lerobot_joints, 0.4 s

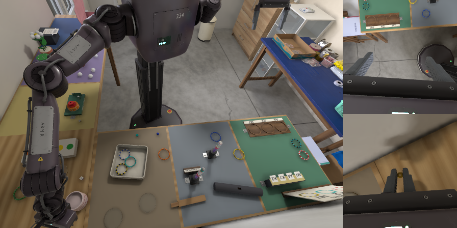R joints 74 60 -103 46 -41 -1 -57, 571 -656 58, 34 -30 -89, -66 -75 0, 12. L joints 62 137 -27 128 -77 48 -100, 285 419 457, 41 -14 -90, -48 -88 -8, 110. Torso joints 778. Base. Camera 705 -348 794, -46 33 -82, 48 87 8
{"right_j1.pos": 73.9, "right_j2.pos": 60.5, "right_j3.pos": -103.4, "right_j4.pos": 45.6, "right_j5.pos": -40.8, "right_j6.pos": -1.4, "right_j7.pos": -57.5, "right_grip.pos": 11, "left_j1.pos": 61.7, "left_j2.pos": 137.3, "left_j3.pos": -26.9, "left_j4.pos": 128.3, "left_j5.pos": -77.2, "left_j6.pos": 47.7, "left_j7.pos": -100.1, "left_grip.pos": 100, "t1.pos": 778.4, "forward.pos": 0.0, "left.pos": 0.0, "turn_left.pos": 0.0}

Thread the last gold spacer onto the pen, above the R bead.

{"right_j1.pos": 80.4, "right_j2.pos": 68.7, "right_j3.pos": -99.6, "right_j4.pos": 70.0, "right_j5.pos": -50.0, "right_j6.pos": -12.2, "right_j7.pos": -56.1, "right_grip.pos": 0, "left_j1.pos": 61.6, "left_j2.pos": 137.2, "left_j3.pos": -26.8, "left_j4.pos": 128.3, "left_j5.pos": -77.1, "left_j6.pos": 47.6, "left_j7.pos": -100.0, "left_grip.pos": 100, "t1.pos": 778.0, "forward.pos": 0.0, "left.pos": 0.1, "turn_left.pos": 0.0}
